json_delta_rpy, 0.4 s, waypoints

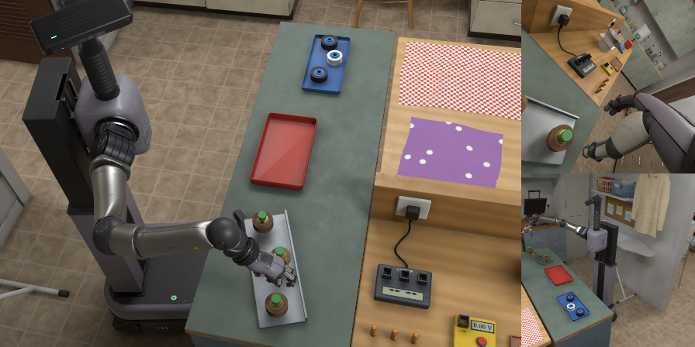R 493 -505 1103, 0 0 -100, 96 -27 0, 62, tips 13 2 105, 20 74 105, 5 78 105, -8 34 56. Base. Camera 560 -1156 2381, -6 60 -80, 100 1 -7

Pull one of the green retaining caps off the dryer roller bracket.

{"arm": {"position": {"x": -0.6, "y": 0.6, "z": -81.3}, "rotation": {"roll": 0.0, "pitch": -0.1, "yaw": 0.0}, "grip": 0.49, "thumb": {"thumb_x": -0.1, "thumb_y": 11.6, "thumb_z": 0.0}, "index": {"index_x": 0.0, "index_y": -10.8, "index_z": 0.2}, "middle": {"middle_x": 0.0, "middle_y": -12.1, "middle_z": 0.0}, "ring": {"ring_x": 0.3, "ring_y": 0.0, "ring_z": 0.2}}}
